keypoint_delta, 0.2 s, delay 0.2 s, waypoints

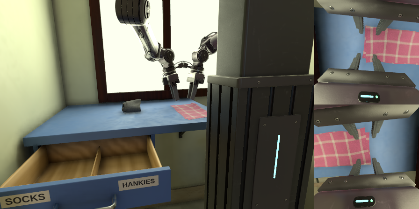R 170 158 916, -22 97 -7, -17 3 98, 35. L 90 157 905, 22 97 0, 17 -4 -98, 36. Base. Camera 941, -1 21 98, 100 3 0

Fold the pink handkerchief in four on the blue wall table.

R498530500499500501500499501 L499529499500501503500500503 B500500500
